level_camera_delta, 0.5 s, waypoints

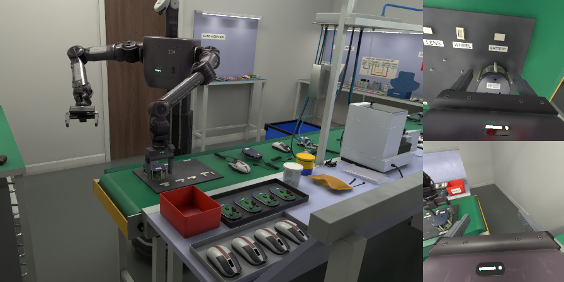R -558 439 1456, 29 31 -91, -95 0 -30, 110. L -191 610 1341, 0 100 0, -82 0 -57, 92. Base. Camera 642, 2 32 95, 100 -6 0

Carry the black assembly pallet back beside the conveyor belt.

R500500500500500500500 L508444504 B500500500
